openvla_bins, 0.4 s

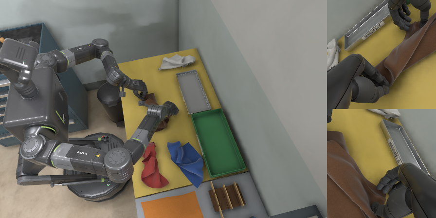R 20 31 1175, 5 51 86, 53 -74 41, 26, tips 15 26 124, 21 67 125, 4 68 125, -12 68 122, -27 70 109. L -126 -68 1226, 6 54 84, -97 23 -8, 0, tips 16 -41 125, 21 -51 126, 4 -49 125, -12 -47 122, -27 -49 109. Base. Camera 1037, -6 -51 -86

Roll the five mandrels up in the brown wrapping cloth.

128 129 130 128 128 128 70 129 128 128 129 129 129 127 128 128 128 128 128 128 128 128 128 128 128 128 128 128 0 128 128 128 128 128 128 128 128 128 128 128 128 128 128 128 128 128 128
